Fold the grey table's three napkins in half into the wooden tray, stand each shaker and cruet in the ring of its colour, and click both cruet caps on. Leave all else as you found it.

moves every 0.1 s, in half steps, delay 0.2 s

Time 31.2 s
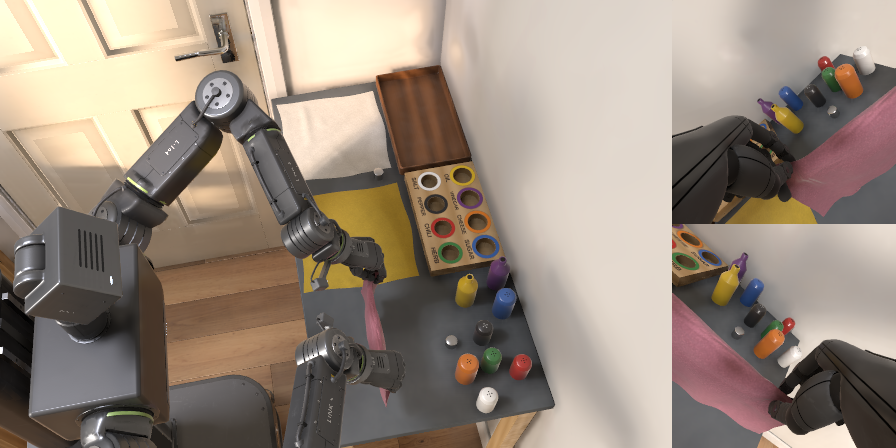C559 R507791343499600499599501514000t513533603i514546604m505538553r492536547l482535543e470727268 L500788390500600500401500486000t515452599i520444605m504473598r491464547l482465543e438730451

hold
hold
hold
hold
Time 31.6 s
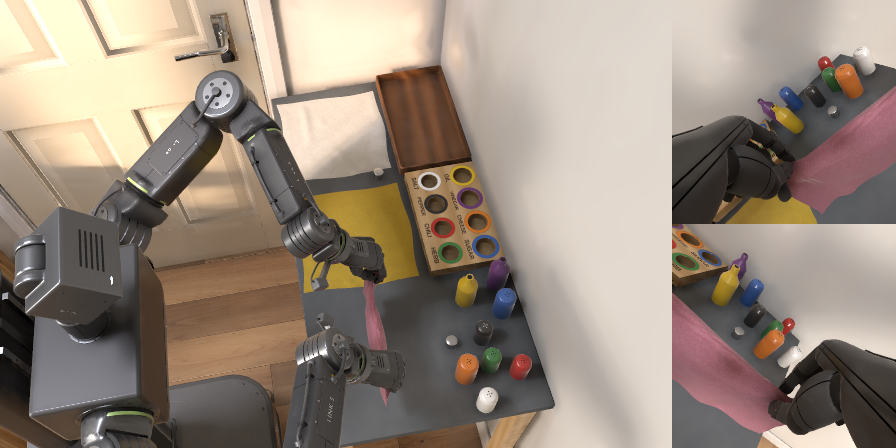C559 R507791343499600499599501514000t513533603i514546604m505538553r492536547l482535543e470727268 L500788390500600500401500486000t515452599i520444605m504473598r491464547l482465543e438730451

hold
hold
hold
hold
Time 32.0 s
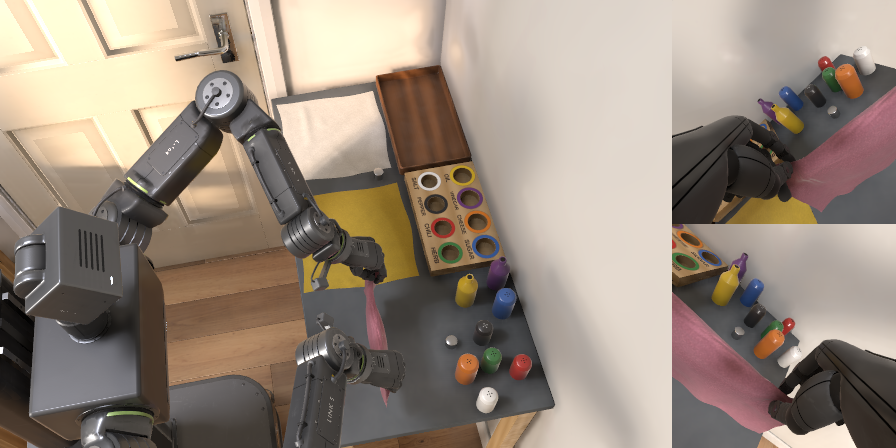C559 R507791343499600499599501514000t513533603i514546604m505538553r492536547l482535543e470727268 L500788390500600500401500486000t515452599i520444605m504473598r491464547l482465543e438730451

hold
R498496500 L498496500
R498486500e500484500 L498486500e500486500
R498468500e500468500 L498468500e500468500
R498450500e500452500 L498450500e500452500
R498436500e498444500 L496438500e500444500
R498434500e498442500 L498436500e500442500
